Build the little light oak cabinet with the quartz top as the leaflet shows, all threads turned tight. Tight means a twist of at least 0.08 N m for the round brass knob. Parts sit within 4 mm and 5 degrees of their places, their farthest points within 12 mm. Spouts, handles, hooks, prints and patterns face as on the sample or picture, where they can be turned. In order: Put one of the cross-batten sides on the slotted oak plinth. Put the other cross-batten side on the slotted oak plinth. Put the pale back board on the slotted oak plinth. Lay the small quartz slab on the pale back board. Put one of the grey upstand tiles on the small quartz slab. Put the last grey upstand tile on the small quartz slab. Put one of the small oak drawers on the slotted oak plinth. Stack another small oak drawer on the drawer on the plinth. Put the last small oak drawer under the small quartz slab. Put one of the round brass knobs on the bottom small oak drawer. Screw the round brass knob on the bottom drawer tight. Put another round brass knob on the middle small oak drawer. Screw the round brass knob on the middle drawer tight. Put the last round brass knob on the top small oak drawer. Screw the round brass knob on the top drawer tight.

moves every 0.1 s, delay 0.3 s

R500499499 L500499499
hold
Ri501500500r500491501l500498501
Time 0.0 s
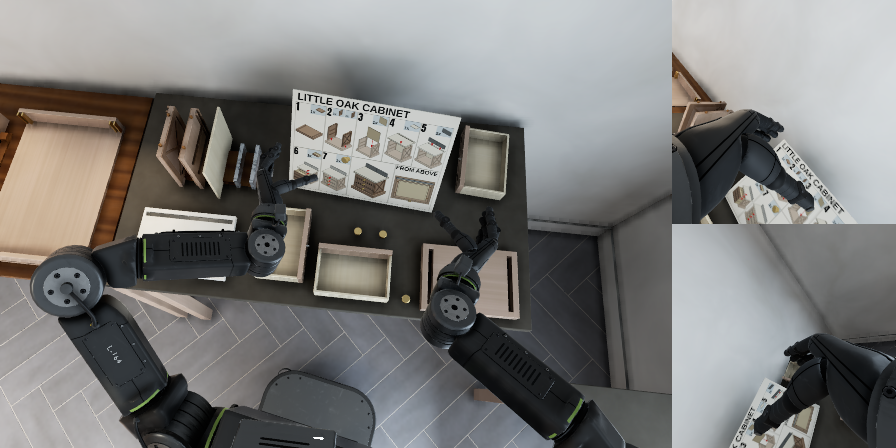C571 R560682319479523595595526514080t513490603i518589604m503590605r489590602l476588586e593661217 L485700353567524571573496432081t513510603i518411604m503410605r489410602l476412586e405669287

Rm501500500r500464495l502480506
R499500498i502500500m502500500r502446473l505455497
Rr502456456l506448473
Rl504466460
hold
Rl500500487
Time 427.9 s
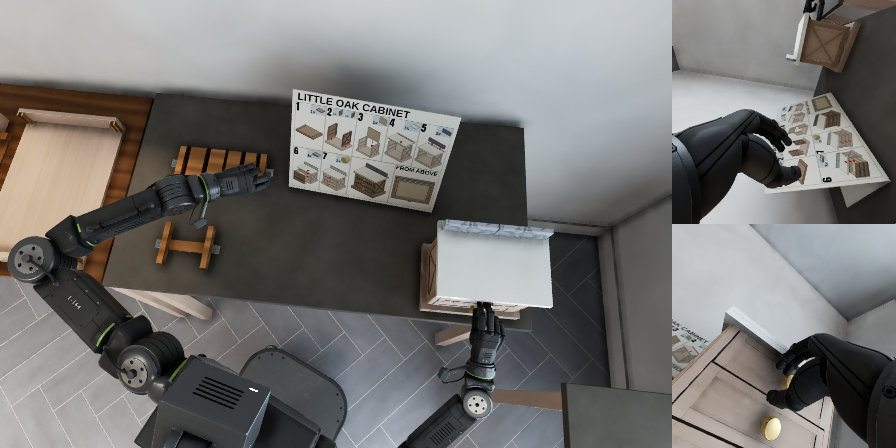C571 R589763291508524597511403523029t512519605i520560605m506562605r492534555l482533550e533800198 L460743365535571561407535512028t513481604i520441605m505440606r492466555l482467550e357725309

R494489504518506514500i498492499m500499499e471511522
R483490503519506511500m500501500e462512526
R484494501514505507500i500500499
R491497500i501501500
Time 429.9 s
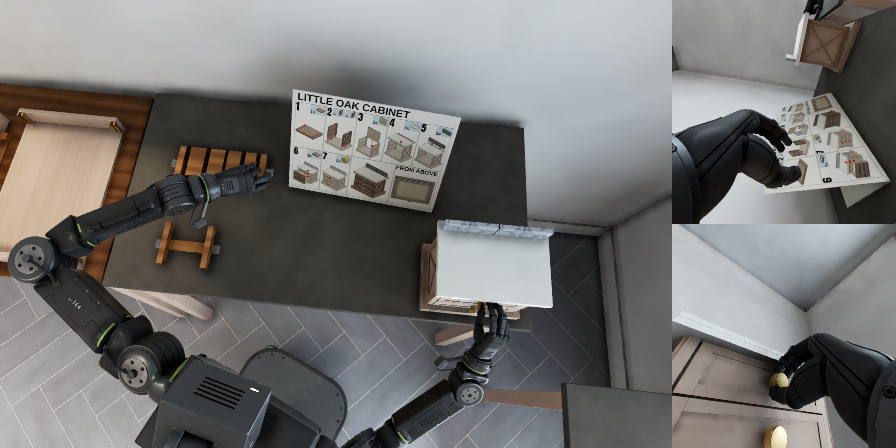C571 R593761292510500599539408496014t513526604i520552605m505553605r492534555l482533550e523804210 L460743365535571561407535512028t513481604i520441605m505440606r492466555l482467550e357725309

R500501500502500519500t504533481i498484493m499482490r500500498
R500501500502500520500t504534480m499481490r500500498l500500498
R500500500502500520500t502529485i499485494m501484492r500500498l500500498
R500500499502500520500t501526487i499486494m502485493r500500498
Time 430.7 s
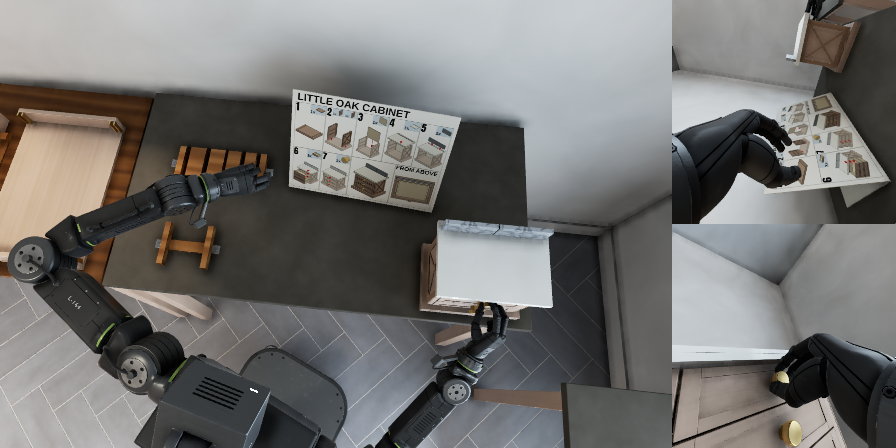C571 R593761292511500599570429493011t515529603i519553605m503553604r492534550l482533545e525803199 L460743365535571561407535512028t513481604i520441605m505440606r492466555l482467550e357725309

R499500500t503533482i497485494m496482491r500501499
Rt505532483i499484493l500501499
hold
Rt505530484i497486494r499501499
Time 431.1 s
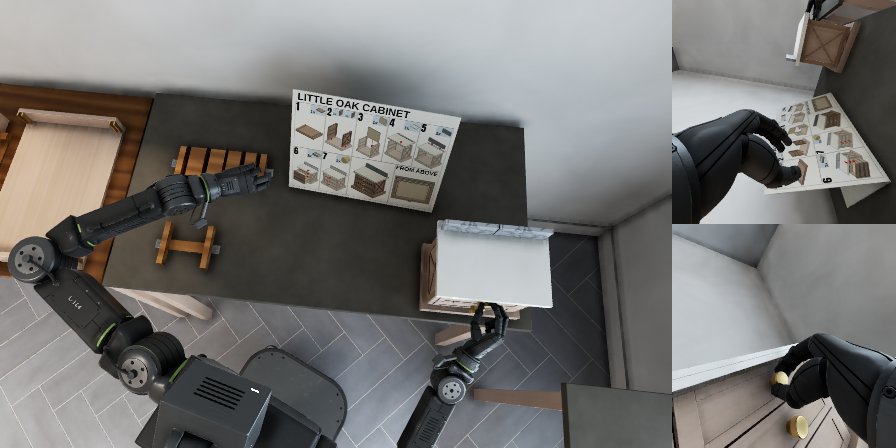C571 R593761292511500599583446491013t511528603i518552604m506554605r492535548l482534543e534798189 L460743365535571561407535512028t513481604i520441605m505440606r492466555l482467550e357725309

Rt503524489i498489495m503485493
Rt501509498i499496499m502496499r500500501
R502500499t500499500i501500500m501501500r501499501
Rt499499500i500501500m500502500
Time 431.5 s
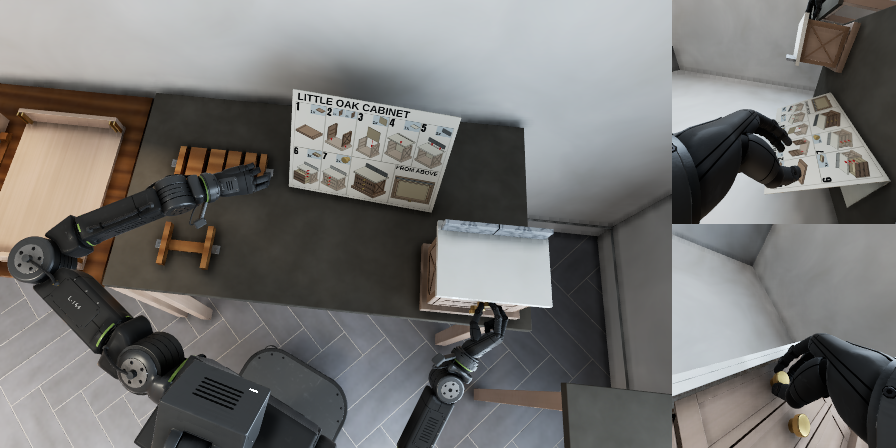C571 R592761292511499599584447490011t511529603i520551604m500553604r492535547l482535543e534798189 L460743365535571561407535512028t513481604i520441605m505440606r492466555l482467550e357725309

R502499498t499499499i500501500m499502500
R501499498499500497500t499499499i499502500m499503500
R501499498499500491500t499495500i499505500m500505500r500500501l500499501
R501498498498500476500t500494500i499506500m502504500l501498502e467518536
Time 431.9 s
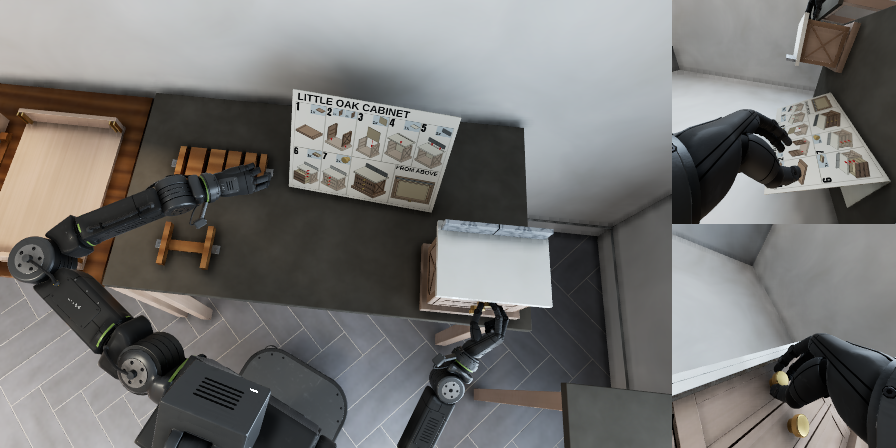C571 R593761292511500599584447491015t512526604i521553605m501554605r492535548l482535543e535798189 L460743365535571561407535512028t513481604i520441605m505440606r492466555l482467550e357725309

R501499499496500461500t501494501m503502501r499499505l500498504
R499501499495500451500t501497501i500501501m503500501l500499503
R498502500495500451500m503500501
R498501499497500465500m502500500r500500502l500500504
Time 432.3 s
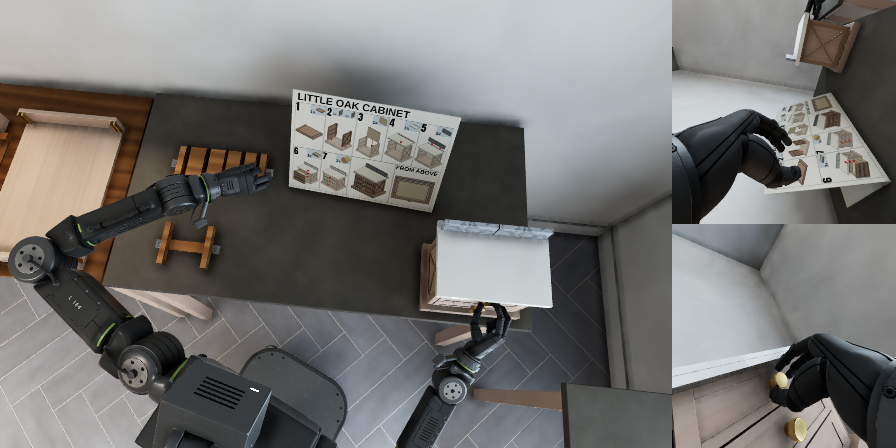C571 R593761292511500599578438492024t511522604i520558605m501559605r492535549l482534543e531800193 L460743365535571561407535512028t513481604i520441605m505440606r492466555l482467550e357725309

Rt501501500r500500502
hold
Rr500500502
hold
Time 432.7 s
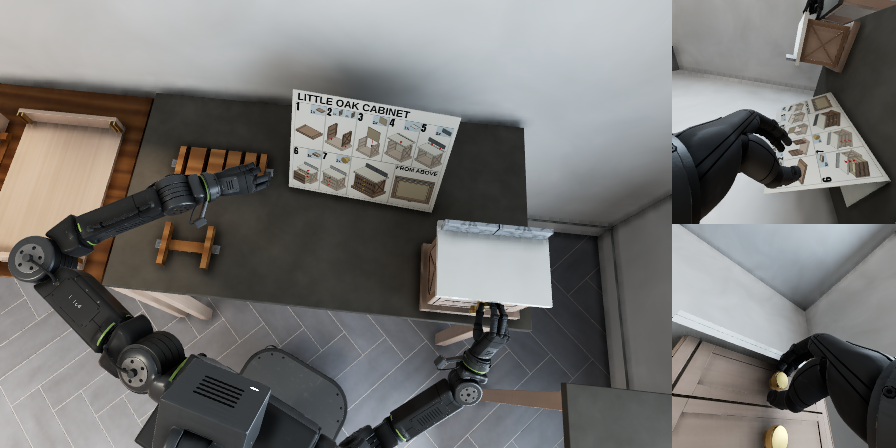C571 R593761292511500599539408496028t512519604i520559605m504559606r491534553l482533547e522804212 L460744365535571561407535512028t513481604i520441605m505440606r492466555l482467550e357725309

Rl501500500
hold
R501500499
hold
hold
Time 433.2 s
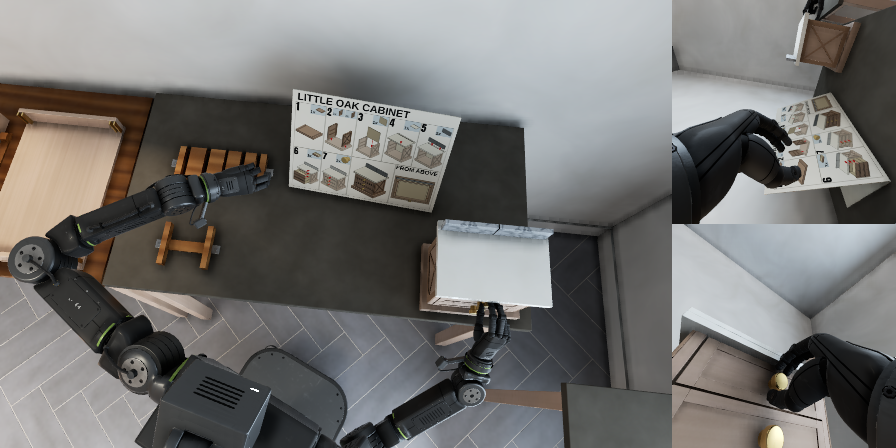C571 R593761292511500599531405496027t513519604i520559606m505559605r492534556l482533550e522804213 L460743365535571561407535512028t513481604i520441605m505440606r492466555l482467550e357725309

R500500499
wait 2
R500500500t500505500i500494500m500495500e504499496
R500499501e506499495
Ri500494500m500495500e507499493
Rt500504500i500496500m500495500
Rt501510497i499494498m500495498
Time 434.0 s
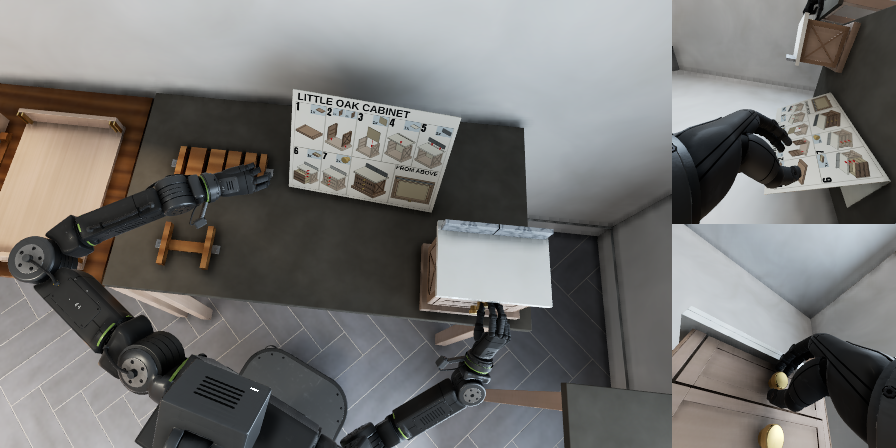C571 R593761292511500599531405496022t513521604i520556606m505557605r492534556l482533550e523804213 L460743365535571561407535512028t513481604i520441605m505440606r492466555l482467550e357725309

Rt503529487i498485494m499486493r500500498l500500498
R500500499500500501500t506543473i496478488m499479487
R501500499500500502500t506543472i496477488m499478487r500500497
R501499498500500503500t507544470i495476488m500476486l501500498
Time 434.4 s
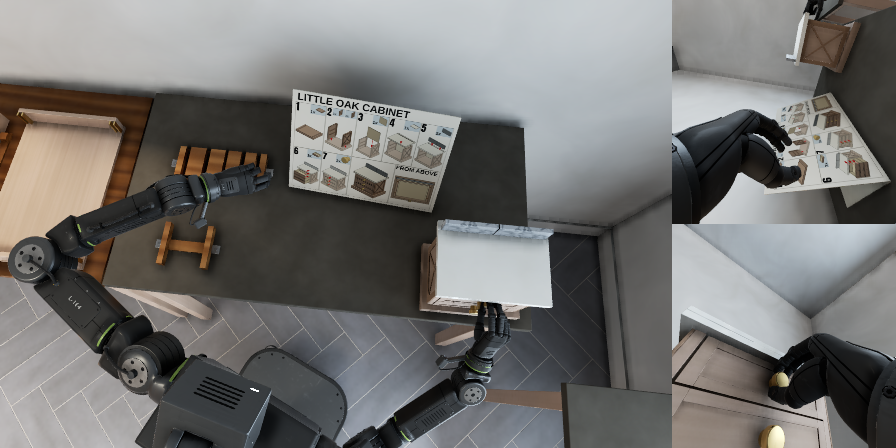C571 R593761292511500599531405496015t513524604i520552605m505553605r492534556l482533550e524804211 L460743365535571561407535512028t513481604i520441605m505440606r492466555l482467550e357725309

R501499498500500505500t507544469r500500498
R501500499501500509500t506541472i495478489m500478487r500500498l501500498
R501500499502500514500t504536479i496481491m500481490r500500498l500500498
R500500499502500517500t502530486i497484494m501485493r500500498
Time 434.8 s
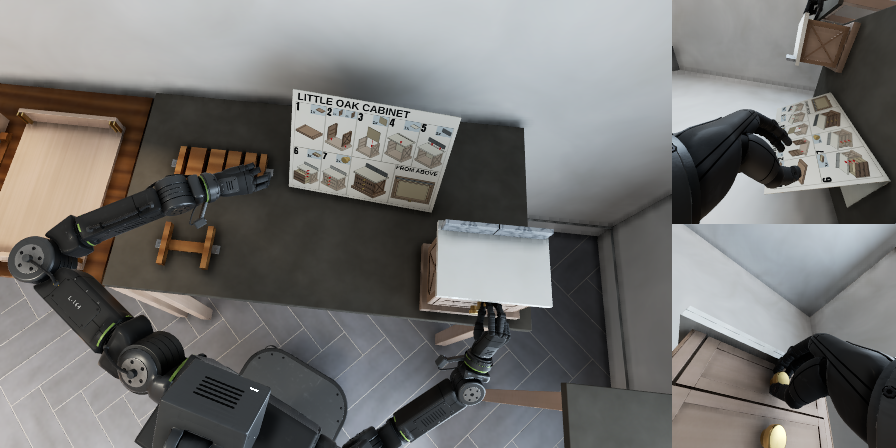C571 R593761292511500599533406497011t514527604i520550605m504552605r492534553l482533547e524804211 L460743365535571561407535512028t513481604i520441605m505440606r492466555l482467550e357725309

R500500499502500519500t500522491i496491496m500489495r500500498l500500498
R499500499502500520500t500515495i494496499m499491497r500500498
R500500500502500520500t501511497i496497499m499493498r500501498l500501498
R501500500502500521500t502508498i498497499m501493498
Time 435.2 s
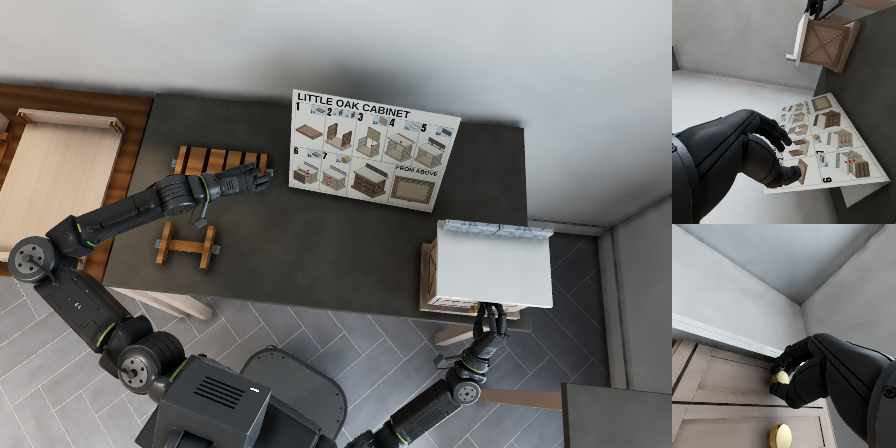C571 R593761292511500599545411495010t514527604i524547604m506553605r492534550l482533545e523804209 L460743365535571561407535512028t513481604i520441605m505440606r492466555l482467550e357725309

R501501500502500519500t502510497i498495498m500492497
R501501499502500514500t502516495i498492497m500489495r500501499l500501500
Rt503523490i497488495m500486493
Rt504532484i497483492m500481490l500501500
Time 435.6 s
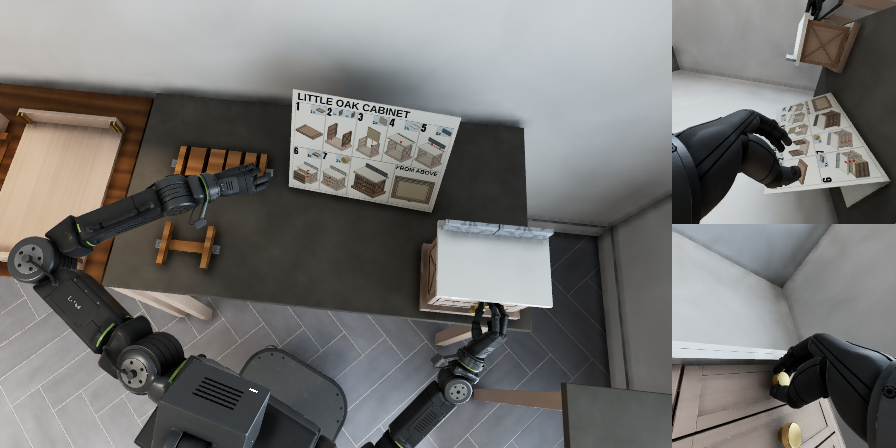C571 R593761292511500599567426493014t512526604i520551605m505554606r492534548l482534543e524803202 L460743365535571561407535512028t513481604i520441605m505440606r492466555l482467550e357725309

Rt504534482i496481492m499480490r499501499
Rt504535480i496481491m497479489
Rt503528487i497486494m495483492r500501500
Rt501510497i503494498m499495498r501500500
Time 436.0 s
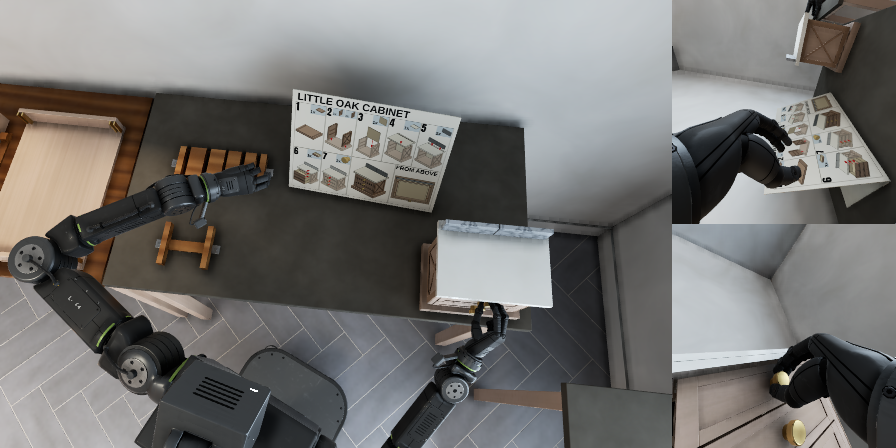C571 R593761292511500599574433492012t513527604i521550605m509554605r492535547l482535543e527802197 L460743365535571561407535512028t513481604i520441605m505440606r492466555l482467550e357725309

Rt500499500i503500500m502500500r501499500
Rt499498500i501501500m501501500r500499500
Rt499498500i500502500m501501500
Rt499498500i500502500m500502500
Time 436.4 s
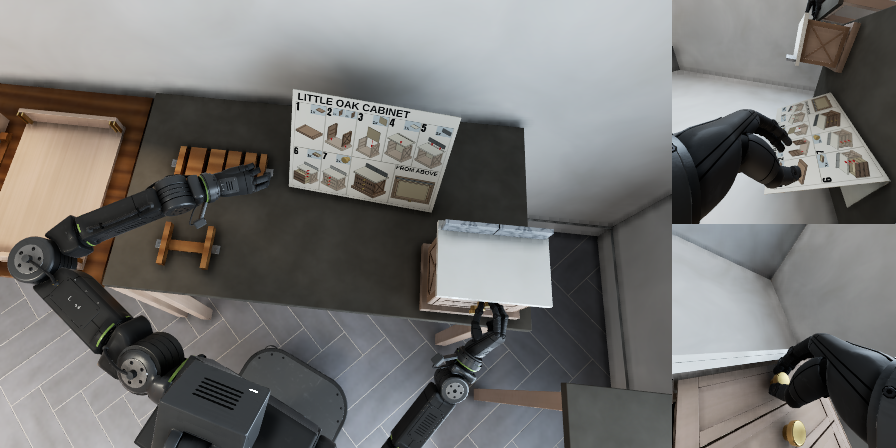C571 R593761292511499599574433492013t514526604i521550605m508555605r492536547l482535543e527802197 L460743365535571561407535512028t513481604i520441605m505440606r492466555l482467550e357725309

Rt499496500i500505500m500504500r500500501l500499501
Ri499506500m498503500l500500502
Rm497501500r500499505l500499503
Ri499502500m497499500r500499504
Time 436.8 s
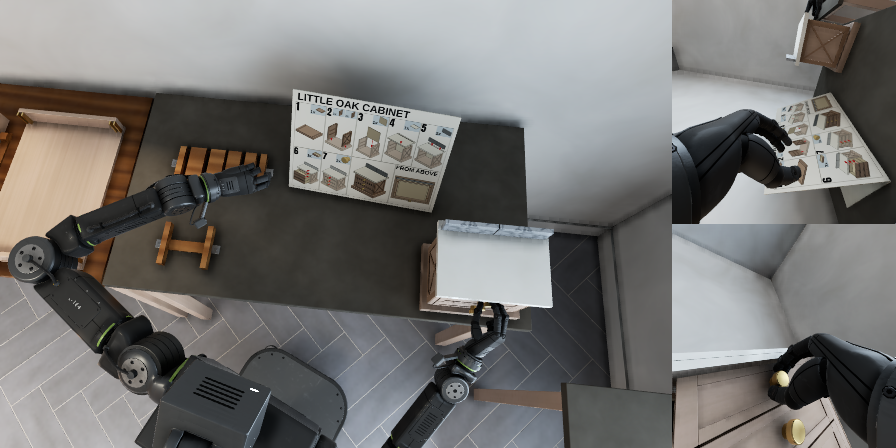C571 R593761292511500599574433492019t514524604i522554605m510558605r492535547l482535543e527802197 L460743365535571561407535512028t513481604i520441605m505440606r492466555l482467550e357725309

Rm498499500l501498504
Rr500500502
R501499498l501499503
R501499498499500496500m499500500r500500502
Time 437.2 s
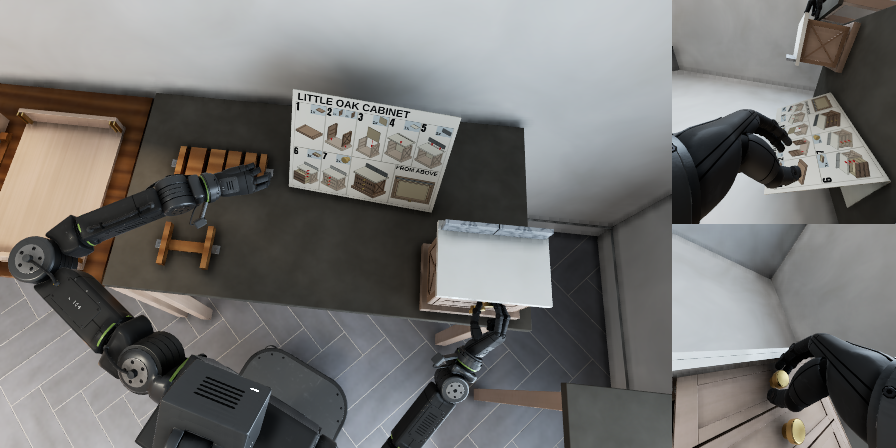C571 R593761292511500599574433492026t513520604i521559605m507559605r492534552l482534546e527802197 L460743365535571561407535512028t513481604i520441605m505440606r492466555l482467550e357725309

R501499498499500489500
R500499499497500471500r500500502l500500501e480508540
R500500500495500453500
R499501500494500440500e505498547
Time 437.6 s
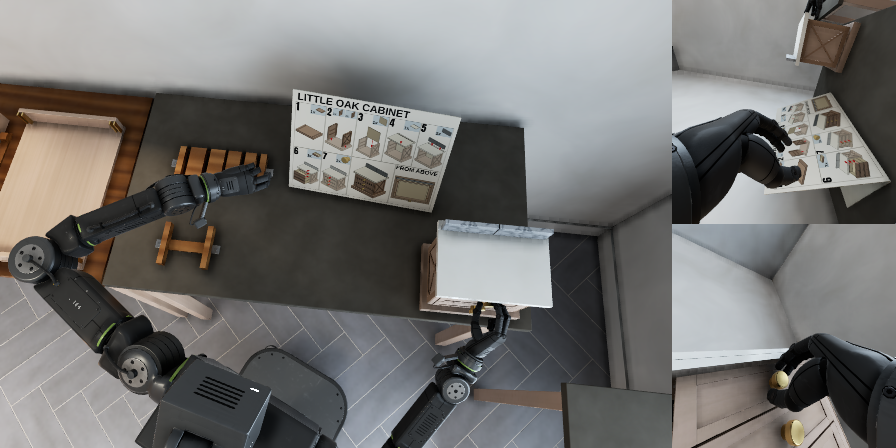C571 R593761292511500599572431492026t513520604i520559605m506559605r492534554l482533549e527802197 L460743365535571561407535512028t513481604i520441605m505440606r492466555l482467550e357725309

R499501499494500437500e529492523
R500499498495499447500
R500498498496499462500
R500498499498499479500
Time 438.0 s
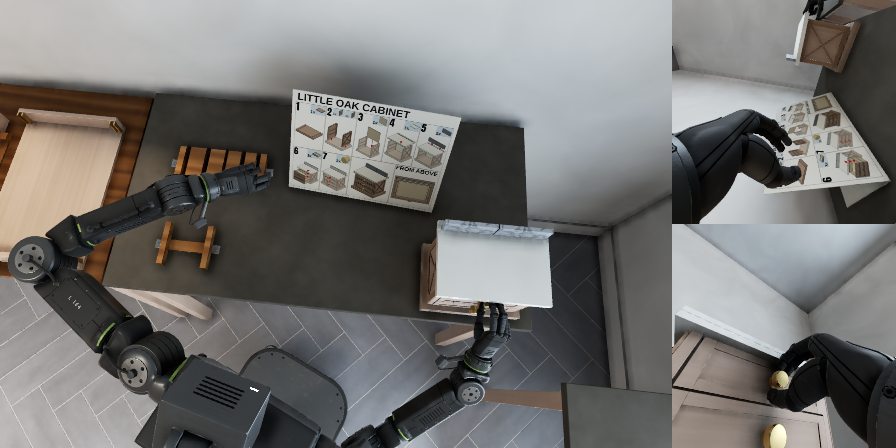C571 R594761292511501599535407497025t513520604i520558605m505558605r492534555l482533550e523804212 L460743365535571561407535512028t513481604i520441605m505440606r492466555l482467550e357725309

Rm501502500
hold
Rm501503501
hold
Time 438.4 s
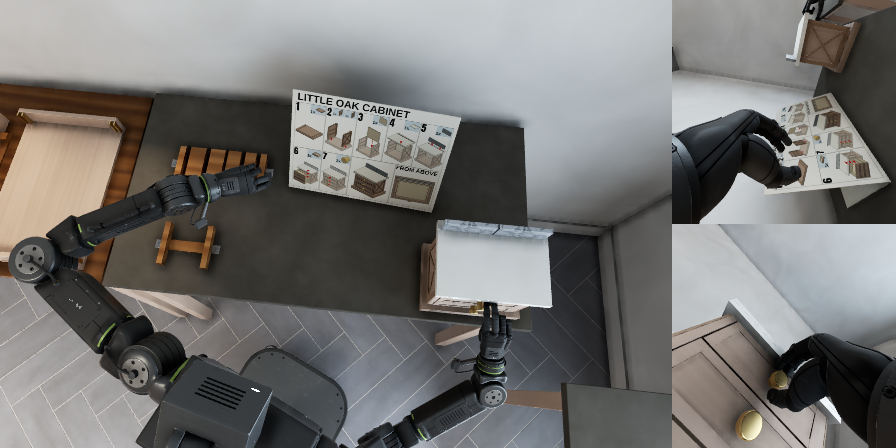C571 R594761292510500599483401501025t513520604i520558605m505557605r492534555l482533550e533801214 L460743365535571561407535512028t513481604i520441605m505440606r492466555l482467550e357725309

Rt500502500i500497500m500500501
Rt500504500i500495500m500496501
hold
Rt500504500i500496500m500496500
Rt499500500i499500500m500499499
Rt500508498i499496499m500496498r500500499l500500499
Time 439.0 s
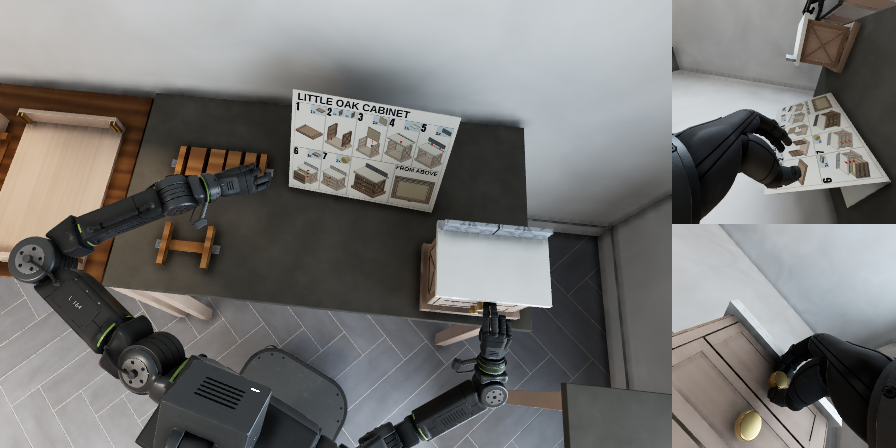C571 R593761292510500599483402501020t513523604i520555605m506555605r492534555l482533550e533801214 L460743365535571561407535512028t513481604i520441605m505440606r492466555l482467550e357725309

Rt501515495i499493497m499493496r500500497l500500498
Rt502520493i499490497m499490496l501500498
Rl501500498
Rr500500498l501500498
R500499499500500501500i498491497r500500498l500500498
